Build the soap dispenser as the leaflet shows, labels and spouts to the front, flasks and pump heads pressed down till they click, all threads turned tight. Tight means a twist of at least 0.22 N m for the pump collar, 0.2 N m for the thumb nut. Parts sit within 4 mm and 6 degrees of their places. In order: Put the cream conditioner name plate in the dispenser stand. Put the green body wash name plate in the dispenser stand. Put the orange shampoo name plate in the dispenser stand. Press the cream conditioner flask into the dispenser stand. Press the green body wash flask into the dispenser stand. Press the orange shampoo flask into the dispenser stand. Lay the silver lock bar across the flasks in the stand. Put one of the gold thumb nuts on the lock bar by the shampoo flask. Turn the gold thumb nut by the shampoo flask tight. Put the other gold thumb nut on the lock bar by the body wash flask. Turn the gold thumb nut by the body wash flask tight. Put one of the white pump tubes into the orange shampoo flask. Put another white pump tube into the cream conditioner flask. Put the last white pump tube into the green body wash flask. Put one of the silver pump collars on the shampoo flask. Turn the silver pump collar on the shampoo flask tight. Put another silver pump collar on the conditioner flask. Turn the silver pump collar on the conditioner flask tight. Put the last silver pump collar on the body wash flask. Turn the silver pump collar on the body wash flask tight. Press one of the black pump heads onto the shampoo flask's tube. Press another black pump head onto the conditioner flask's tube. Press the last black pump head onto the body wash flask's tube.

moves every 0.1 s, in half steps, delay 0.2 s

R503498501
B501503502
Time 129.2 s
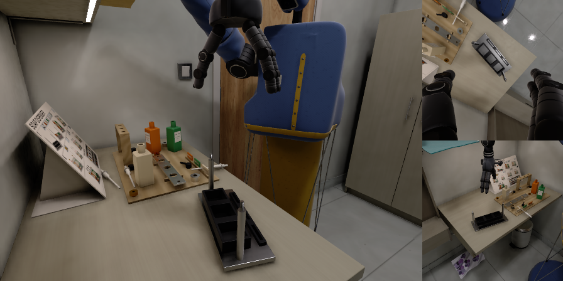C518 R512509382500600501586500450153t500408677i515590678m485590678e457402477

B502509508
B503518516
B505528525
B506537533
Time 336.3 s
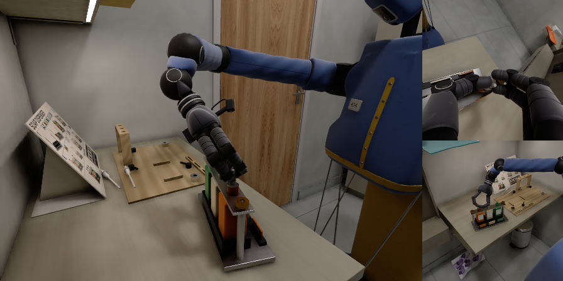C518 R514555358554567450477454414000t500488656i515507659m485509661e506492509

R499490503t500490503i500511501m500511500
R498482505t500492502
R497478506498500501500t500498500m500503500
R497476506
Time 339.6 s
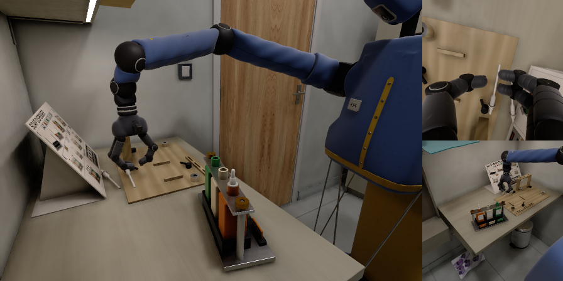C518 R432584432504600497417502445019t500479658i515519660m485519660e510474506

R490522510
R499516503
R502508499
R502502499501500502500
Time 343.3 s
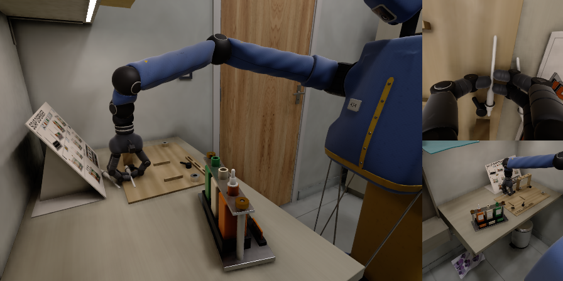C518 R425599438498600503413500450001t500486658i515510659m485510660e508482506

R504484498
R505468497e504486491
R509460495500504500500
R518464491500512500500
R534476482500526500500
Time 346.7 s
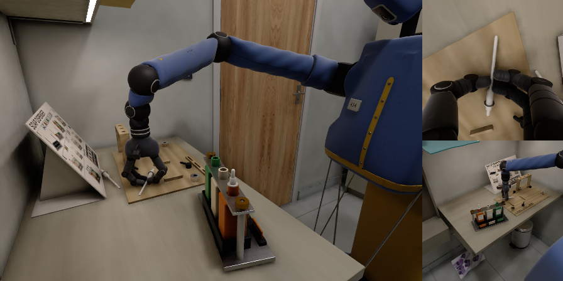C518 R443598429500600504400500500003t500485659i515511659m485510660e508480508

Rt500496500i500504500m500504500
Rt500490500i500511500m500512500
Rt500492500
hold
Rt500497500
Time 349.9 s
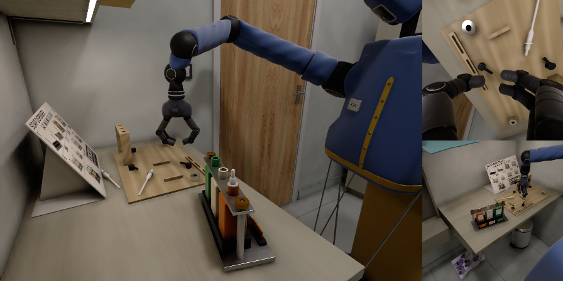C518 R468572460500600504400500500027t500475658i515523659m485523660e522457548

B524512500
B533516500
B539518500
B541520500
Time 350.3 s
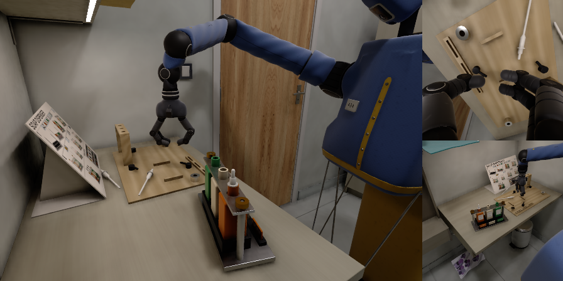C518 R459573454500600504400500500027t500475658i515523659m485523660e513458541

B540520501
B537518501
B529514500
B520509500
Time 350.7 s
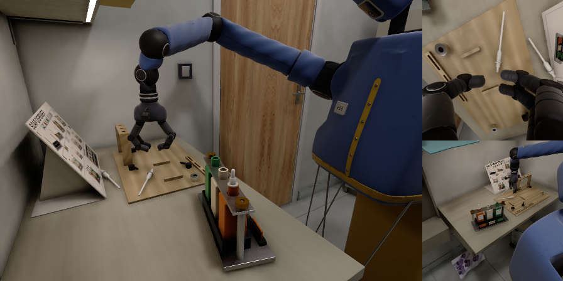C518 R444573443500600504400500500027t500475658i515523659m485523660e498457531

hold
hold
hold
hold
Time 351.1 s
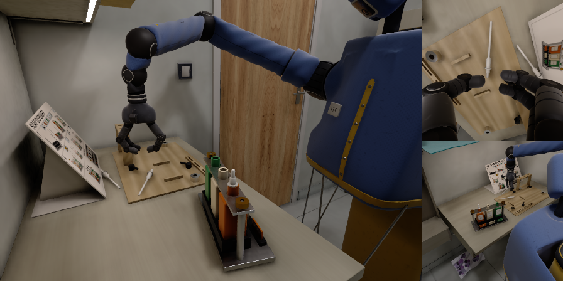C518 R440572440500600504400500500027t500475658i515523659m485523660e494457528

hold
hold
hold
hold
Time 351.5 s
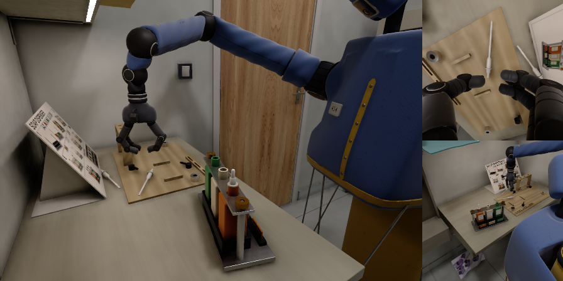C518 R439573439500600504400500500027t500475658i515523659m485523660e493457527

hold
hold
R502500499500486500500t500501500
R503502501500470500500
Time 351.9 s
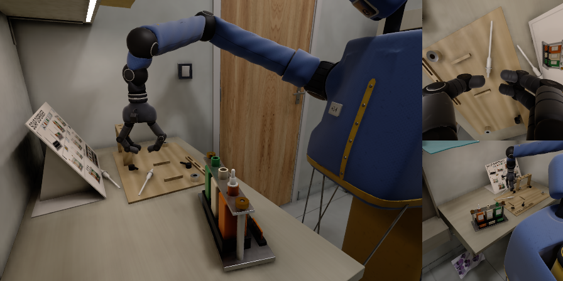C518 R440572440500600504400500500027t500475658i515523659m485523660e494457528

R505504504500452500500
R506506506499436498500e505490502
R506508506499422498500
R506508506500414500500
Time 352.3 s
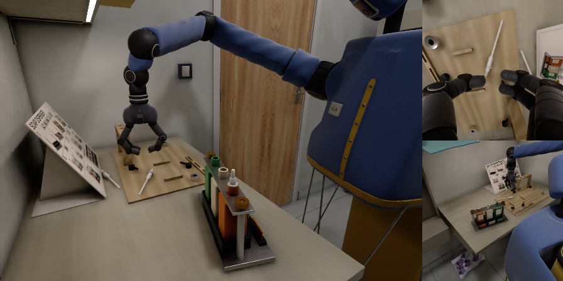C518 R440574441500600503406501466026t500475658i515523659m485523660e494456528

R505508509502410499500e504490500
R505508509502410499500e507484496
R506508506500410500500e508484498
R506508506500412500500e507486501
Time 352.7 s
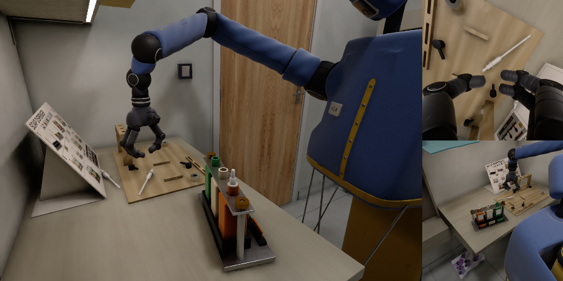C518 R441577443499600503447502415026t500475658i515523659m485523660e496452528

R505506509502412499500e506488499
R505508509502410499500e505488497
R505508509502410499500e507486496
R506506508502410499500e507484496
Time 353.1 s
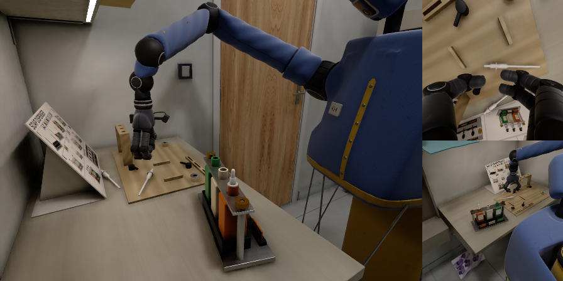C518 R441579445498600502512502401026t500475658i515523659m485523660e498448528

R506506508502410499500e509484495
R506506506501410502500e508482494
R506506506501410502500e508484494
R506506508503410501500e507484492
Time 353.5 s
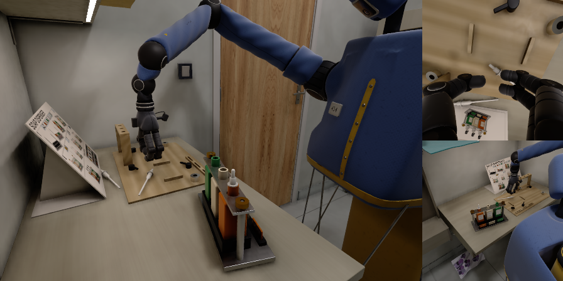C518 R442581447497600501572503430026t500475658i515523659m485523660e501444527

R505506509503410501500e508484489
R505506509503410501500e508482489
R506508508503410501500e507484487
R506508506503412501500e504490491
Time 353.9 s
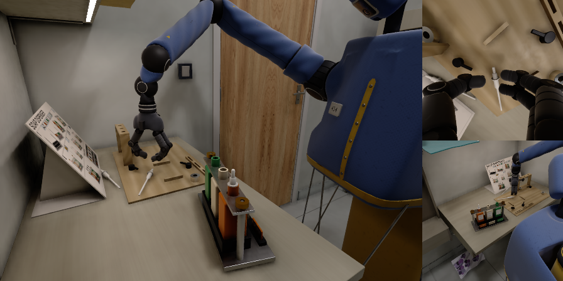C518 R443583449497600501600503491026t500475658i515523659m485523660e503439525

R506512506503422501500e491522516
R504516507503436501500e480550538
R503522505501460502500e477554533
R503522501501480502500e481540519
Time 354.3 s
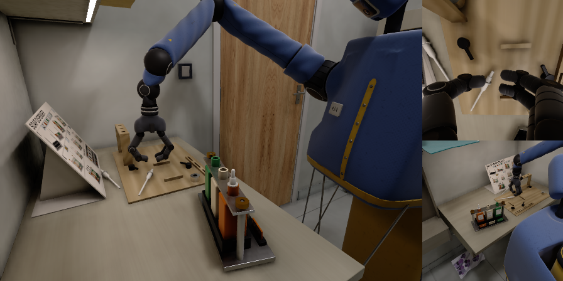C518 R443586450496600500588503548026t500475658i515523659m485523660e502441527

R503512496501492502500e488524507
hold
hold
hold
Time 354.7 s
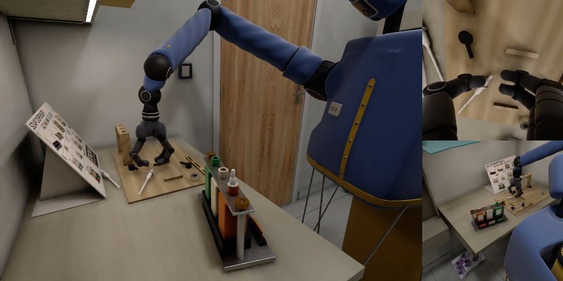C518 R443590450496600500583504556026t500475658i515523659m485523660e500446530

hold
hold
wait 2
R502494499
hold
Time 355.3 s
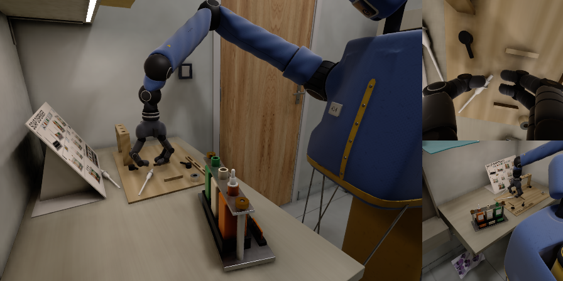C518 R443590451495600500583504556026t500475658i515523659m485523660e500446530

hold
hold
R498510496500498500500t500505500i500496500m500495500e488520499
R493520495500496500500e480538504
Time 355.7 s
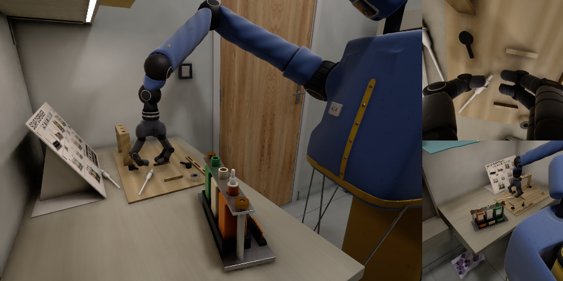C518 R443590451495600500583504556026t500475658i515523659m485523660e500446530

R494530497500496500500m500495500e476552510
R497532499t500503500i500496500m500495500e475558518
R502524499i500496500m500495500e480552518
R502514499t500503500i500496500m500495500e486538512
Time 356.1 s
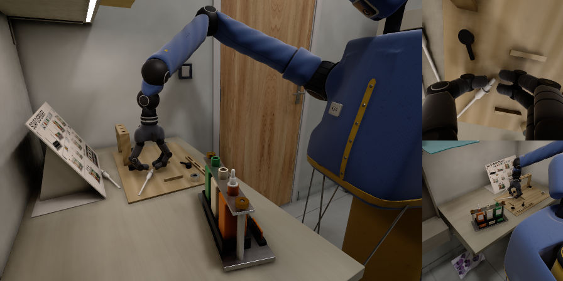C518 R442596450496600500582503558016t500480658i515519659m485518660e496455532

Rt500503500i500496500m500495500e491524505
Rt500504500i500496501m500495500
Rt500504500i500496501m500495500
Rt500504500i500495500m500495500
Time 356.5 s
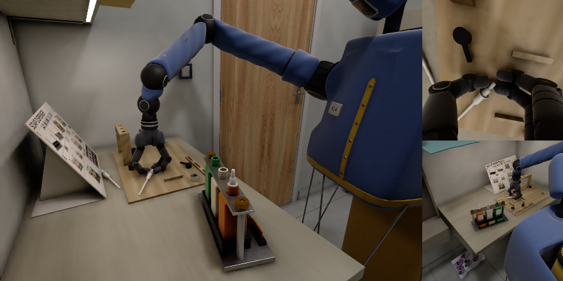C518 R442598450496600500582504558007t500484659i515515660m485512660e495459534

R502498499t500504500i500495500
Rt500499500i500495500m500501500
Rt500501499i500500499m500498499
Rt500503497i500499498m500496498
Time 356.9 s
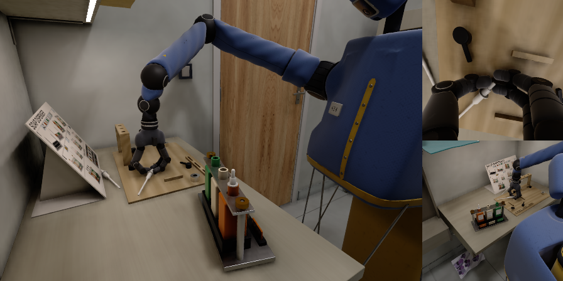C518 R442598450496600500582504558000t500487659i515509660m485510661e495459534

Rt500507496i500497497m500494497
Rm500494497
Ri500497499m500493497
Rt500505498
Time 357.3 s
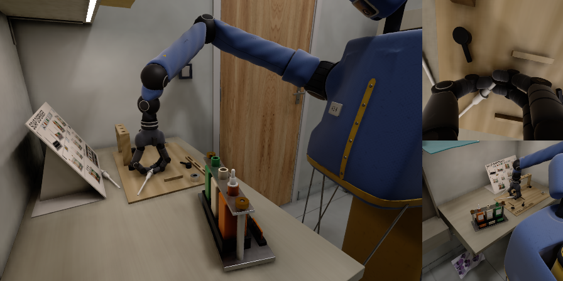C518 R442598450496600500582504558000t500489657i515507658m485509660e495459534

R501496497t500504498
R503486496t500504499m500494498e498514508
R503474494501496502500t500503499e496526518
R509460484502490504500i500501501e495530521
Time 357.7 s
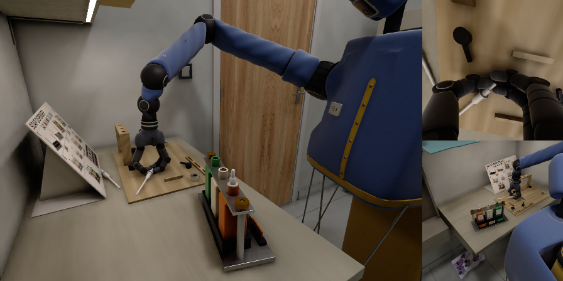C518 R442597450496600500582504558000t500489658i515505657m485509660e495460535

R513450468501482506500t500502499m500494497e496512505
R523440445504470512500
R531434427507458517500
R534430419509452520500
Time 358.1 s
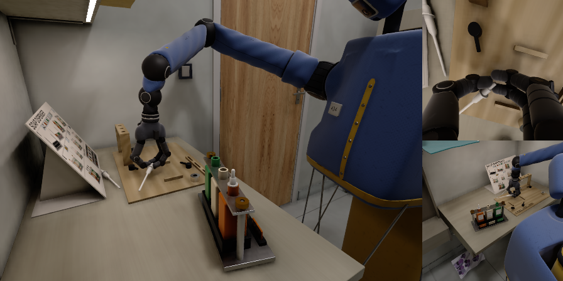C518 R444587444490600500572507569000t500489658i515506658m485509661e495460535

R535430420510452519500
R534430423512452518500t500502499e514440438
R534430423512452518500e520438435
R534430423514454518500e522438431
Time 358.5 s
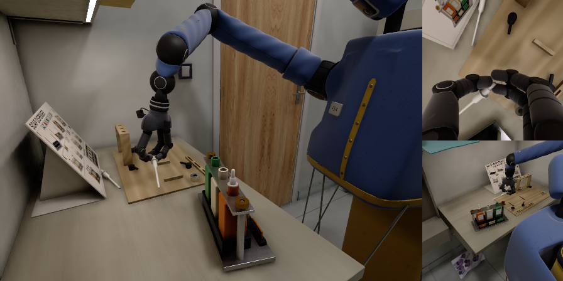C518 R450573426476597501542509590000t500488658i515506658m485509661e497447522

R536428424516454517500
R533430426517456518500
R532432428517458518500e537434426
R533430430520460516500e550426419
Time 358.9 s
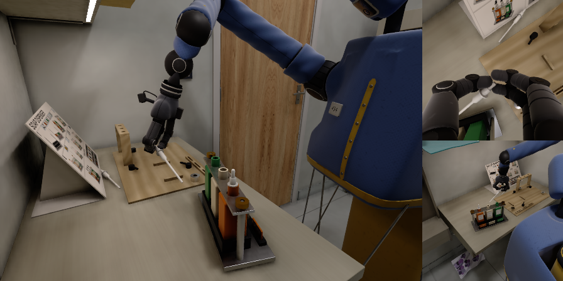C518 R457558410462593501507501600000t500488658i515506658m485509661e503433507

R534426427521460518500e552434420
R535426425524458519500e551442421
R533426426526458518500e552446420
R535430425527460517500e556450418
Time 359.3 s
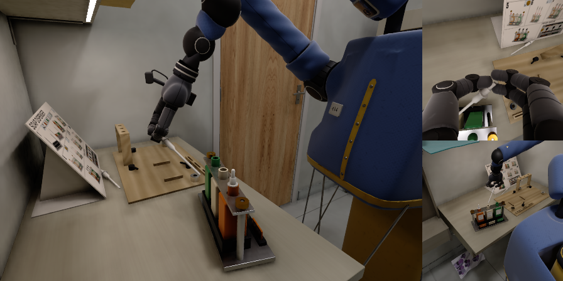C518 R463542395450586502477484596000t500488658i515506658m485509661e515417489

R537432426527462517500
R536450440522470516500
R531474461515482510500
R523496479507490505500
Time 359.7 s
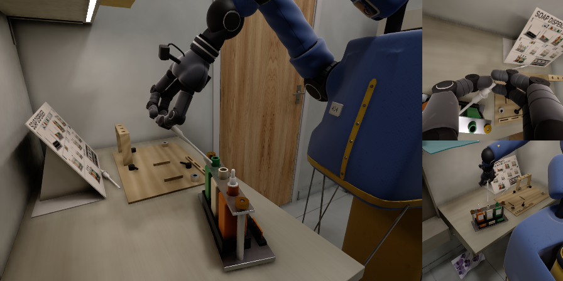C518 R470529380439579503456463582000t500488658i515506658m485509661e527407472

R516506492
R511506499
hold
R504498498
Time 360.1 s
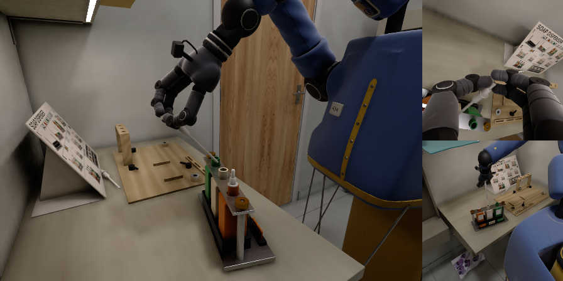C518 R473529377437578503453459578000t500488658i515506658m485509661e529406468

hold
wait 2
R505498497502498504500
R508500494505498504500
R511504494
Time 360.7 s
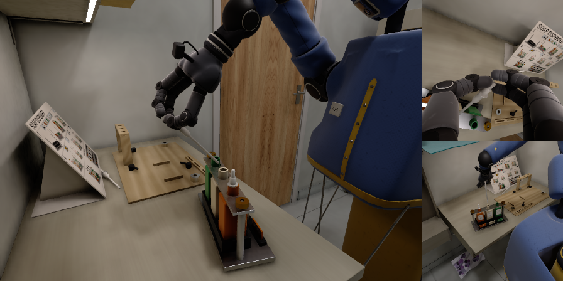C518 R473529377437577503453459578000t500488658i515506658m485509661e529406468

R512508496
R515512499
R518516500
R518514500
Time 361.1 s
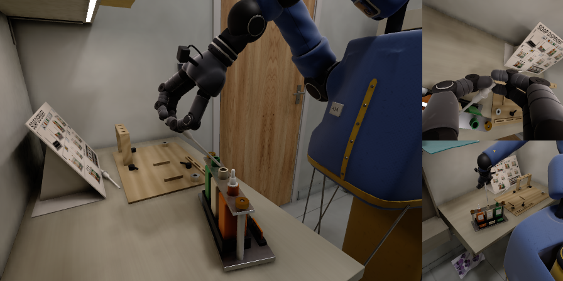C518 R475531377436577504453457577000t500488658i515506658m485509661e529407465

R517508498
R526496498
R538484498e520486499
R547478500e525480500
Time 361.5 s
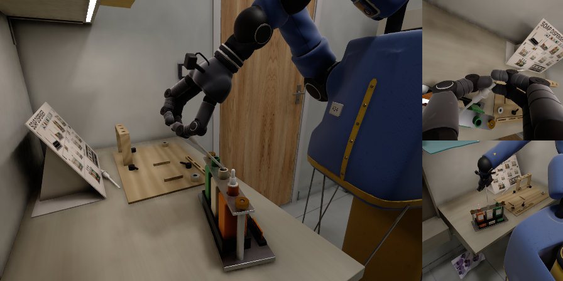C518 R479533377436577504453457577000t500488658i515506658m485509661e530407463

R554480499e521482498
R554488499500500500500e520486494
R555498498
R553510497
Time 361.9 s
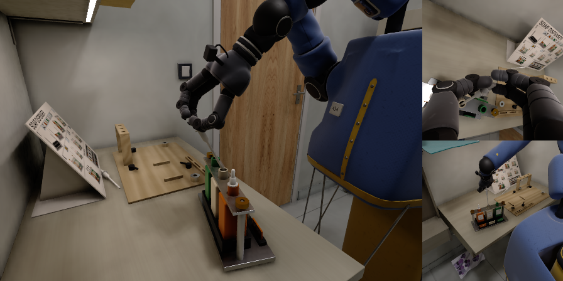C518 R490530377436576503453457577000t500488658i515506658m485509661e536402463

R551522498e531486470
R545538499m500494496e543484457
R540550499e521500455
R530560497t500502500e493518456
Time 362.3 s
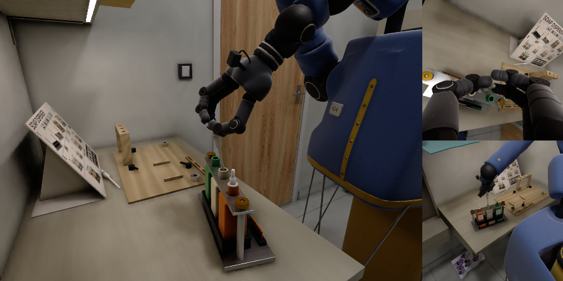C518 R500535377435576503453457577000t500488658i515506658m485508660e543399456

R520562499i500501501m500495498e480528458
R511554499t500501500i500502501m500497499e479528466
R506546499e479526470
R504536500
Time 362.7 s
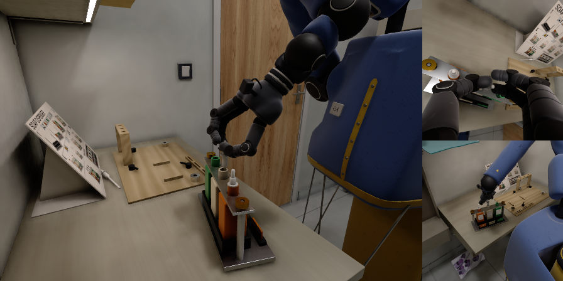C518 R504548376436576503453457577000t500488659i515507659m485508660e541404446

R504530500
R502516499
R502506499t500501499i500499500
Rm500496499
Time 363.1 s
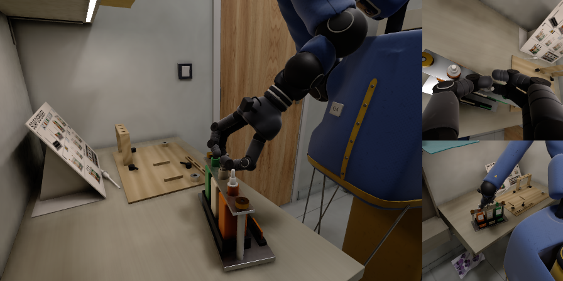C518 R504554377436577503453457577000t500489658i515508659m485508660e539407443

Rt500502499
Rm500497499
Rt500501500m500499500
R504494498t500499500i500501500m500501500
R505492497t500497500i500503500m500502500
R508488498t500496499i500505500m500503499
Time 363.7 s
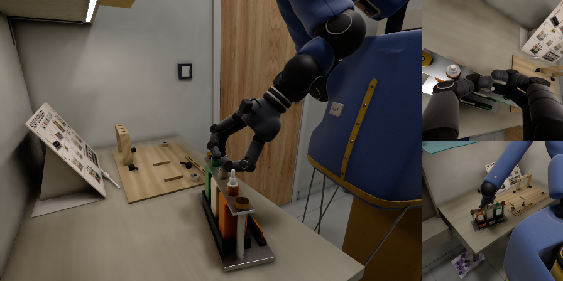C518 R504554377436577503453457577000t500489659i515507659m485509661e538407443

R511478499t500495500i500506500m500504499
R513470500t500491500i500510501m500511499
R520464503t500493500i500509501m500509500
R523460508
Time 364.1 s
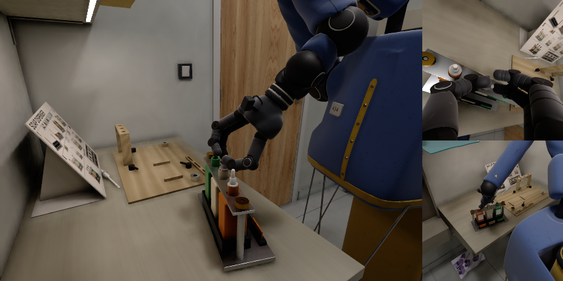C518 R506551376436577503453457577006t500484658i515512659m485513660e540405445

R522462524e520474533
R520470537e516476539
R519476535
R516482526
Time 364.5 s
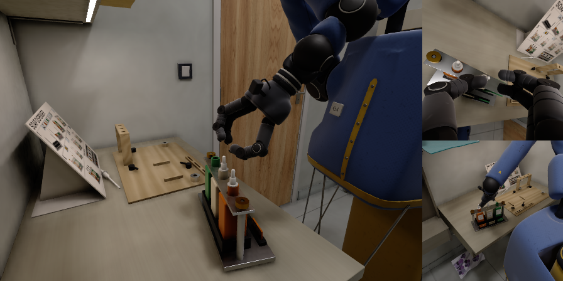C518 R510544380436576503453457577020t500478658i515520660m485521660e545399451

R508488511
hold
hold
hold
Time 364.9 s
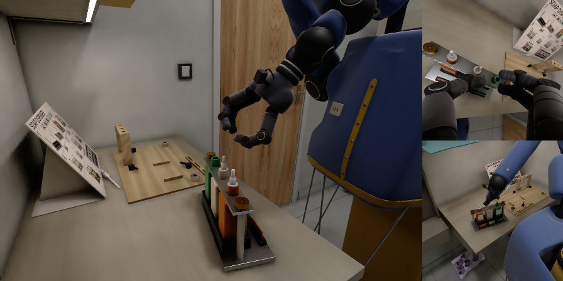C518 R512541385436577503453457577020t500478658i515520660m485521660e546397455

Rt500500501
Rt500492508i500509507m500508507
Rt500471519i500530518m500529518
Rt500448519i500548519m500548519
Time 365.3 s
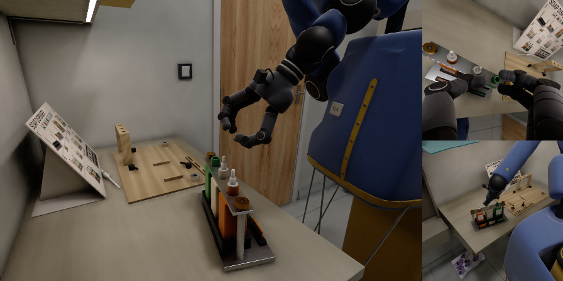C518 R512541385436577503453457577023t500477660i515522662m485522662e546397455

Rt500446511i500555511m500555511
Rt500458500
Rt500477496
Ri500511497m500511497
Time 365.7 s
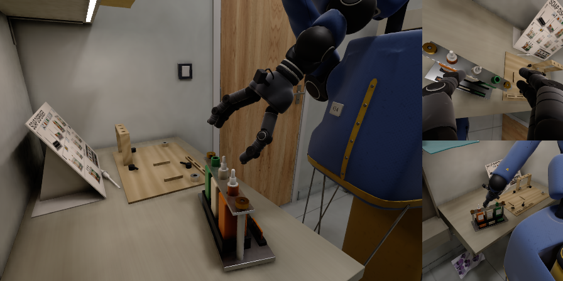C518 R512541385436577503453457577139t500418679i515579681m485579680e546397455

Ri500507498m500507498
Rt500499500
hold
R500498500500502500500t500509500i500494500m500494500
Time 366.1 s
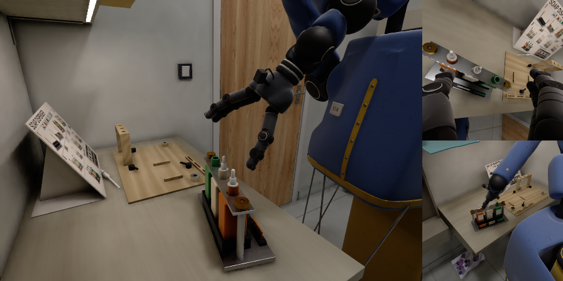C518 R512541385436577503453457577153t500408676i515590678m485590678e546397455

R487498500496504497500t500513500i500488500m500488500
R466500505491510496500t500512500i500488500m500488500
R440506511482518492500t500509500i500489500m500489500
R422514519476526488500t500507500i500489500m500489500e428532573
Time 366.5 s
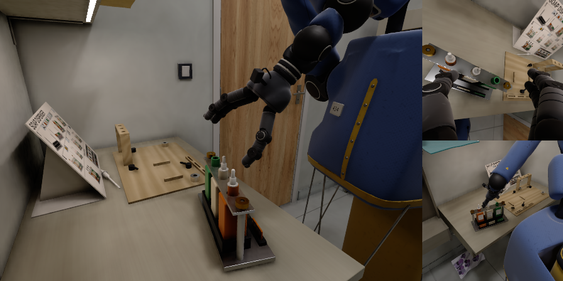C518 R508541386437578503455461580137t500420677i515579678m485579678e543399459

R409522528473530487500t500506500i500489500m500489500e421540585
R408528536472534486500t500506500i500489500m500489500e418550593
R409534542471536484500t500506500i500489500m500489500e417558599
R412538543472536486500t500507500i500489500m500489500e423562598
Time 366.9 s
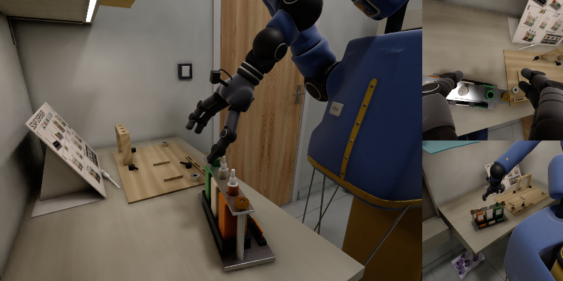C518 R490546392446584501472481594116t500428677i515566678m485566678e527407476

R414542546474536485500t500508500i500489500m500488500e430566594
R417544549475536484500t500509500i500489500m500488500e438568592
R416542552476536485500t500509500i500488500m500488500e444568591
R417544553479536486500t500509500i500488500m500488500e450570585
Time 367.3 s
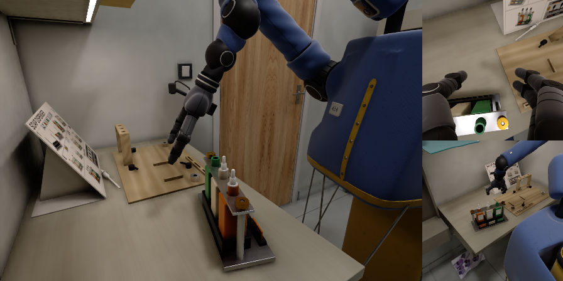C518 R470556402457590497499503600093t500437677i515553678m485552678e512420497

R417544553478538484500t500509500i500488500m500488500e457572580
R416544552480536484500t500509500i500488500m500488500
R414540555483536484500t500511500i500488500m500488500
R414540555484536486500t500511500i500488500m500488500
